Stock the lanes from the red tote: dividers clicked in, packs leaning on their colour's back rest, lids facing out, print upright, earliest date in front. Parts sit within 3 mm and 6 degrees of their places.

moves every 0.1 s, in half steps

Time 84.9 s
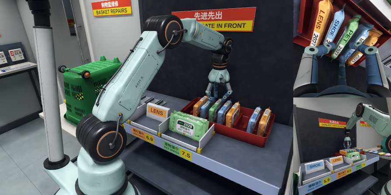C525 R579607463501600500421501562042t500471647i525514647m475515647e512519412

R496512500
R491526500
R494536501
R498540501
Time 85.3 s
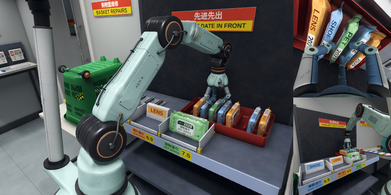C525 R577613463501600499421501562042t500471647i525514647m475515647e512520413

R500542500
R500538500
R500528500
R500518500t500505500i496498500m504498500
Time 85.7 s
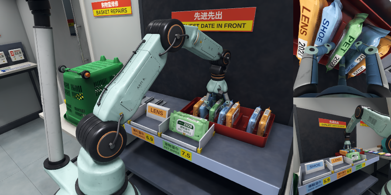C525 R577620463501600499421501562042t500471647i525514647m475515647e514522414

R500510500t500507498i491495497m509495497
Rt500504500i497498500m504498500
R500502500t500507498i491495497m509495497
Rt500511496i488493494m513492494
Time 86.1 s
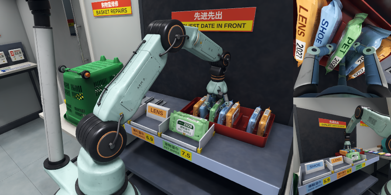C525 R577622463501600500421501562028t500477646i518511645m482511646e514523415

R500500500t500511496
Rt500506498i494496497m507496497
Rt500502500i500499501m501499500
R500496500t500500501i503501503m497501502
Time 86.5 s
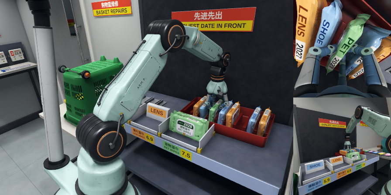C525 R577622463501600500421501562019t500480645i514509644m487509644e514523415

R500482500
R500464500t500501500i502500501m498500501
R500432500
R499404498m499499500
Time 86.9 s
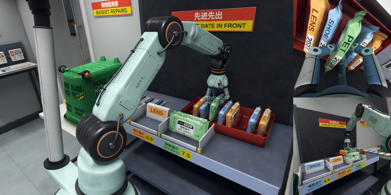C525 R577611463501600500421501562024t500479646i516511646m484511646e512520413

R499392498i501499500m499499500
R496396497500504500500t500501500
R484416488500516500500
R470442478500528500500m499499501
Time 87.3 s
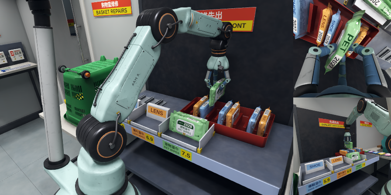C525 R575590462502600500427501568025t500478647i517511646m484511646e507514409

R458466469501540502500i501500500
R449484462501550502500
R447494458498552501500
R446498459498554501500
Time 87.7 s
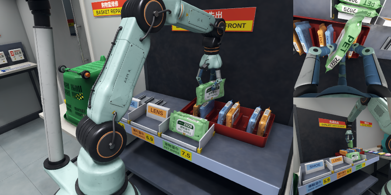C525 R564587453502600500456501590026t500478647i517511646m483511647e498505402

R446500459500554500500
R446500459501552502500
R446500459501552502500
R447500458498554501500
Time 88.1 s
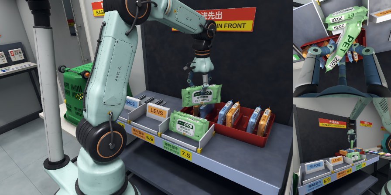C525 R552587445502600501495500600026t500478647i517511646m483511647e487498394

R447500458498554501500
R447498461501552502500
R447500461501552502500
R447504458498552501500
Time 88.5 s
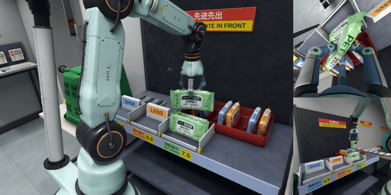C525 R541588436502600501534499594027t500478647i517511646m483511647e477493386

R448516460498552501500
R453532464500548500500
R465556474501534502500
R481576486499520503500
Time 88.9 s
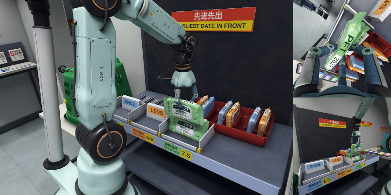C525 R531597429501600501561499579027t500478647i517511646m483511647e470492381

R494572494
R499558498500502500500
R500536500
R500520500
